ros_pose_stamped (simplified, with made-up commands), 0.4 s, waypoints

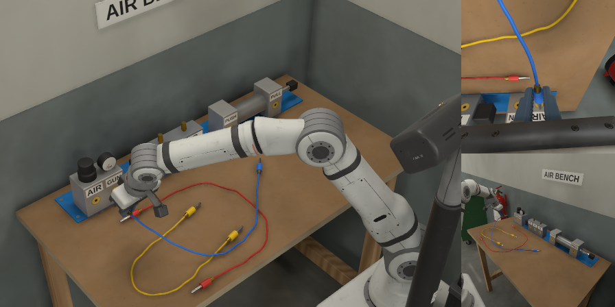R 565 440 119, 42 5 -91, -10 99 1, 14. Base. Camera -517 1037 1314, 58 -50 -64, -64 -77 1
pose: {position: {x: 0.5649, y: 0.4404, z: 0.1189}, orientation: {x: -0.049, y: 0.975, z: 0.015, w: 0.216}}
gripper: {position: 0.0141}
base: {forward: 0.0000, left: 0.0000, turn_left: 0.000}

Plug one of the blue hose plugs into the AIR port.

pose: {position: {x: 0.6246, y: 0.4488, z: 0.0608}, orientation: {x: -0.012, y: 0.976, z: 0.006, w: 0.216}}
gripper: {position: 0.0000}
